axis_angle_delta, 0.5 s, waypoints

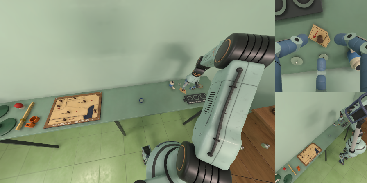R 453 -308 84, 1 0 -100, 65 76 1, 50, tips 0 -33 147, 29 17 147, -29 17 146. Base. Camera 42 198 713, 57 -10 -82, -17 -98 0

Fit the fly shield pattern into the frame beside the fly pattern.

position: 1.7 -0.5 -4.3; gripper: 4.0; thumb: 0.0 0.4 0.0; index: -0.4 -0.2 0.0; middle: 0.4 -0.3 0.0
base: 0.0 0.0 0.0
